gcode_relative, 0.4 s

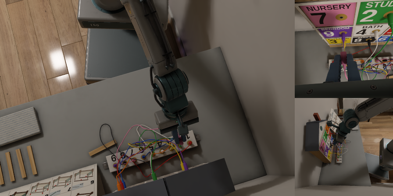R 631 253 305, 51 18 -84, 35 -94 1, 11. Camera 726 166 1309, -21 -1 -98, -3 100 -1

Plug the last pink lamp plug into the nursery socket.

G91 G1 X38.4 Y15.5 Z-5.0 A0.9 B-0.7 C-1.0 S0.0
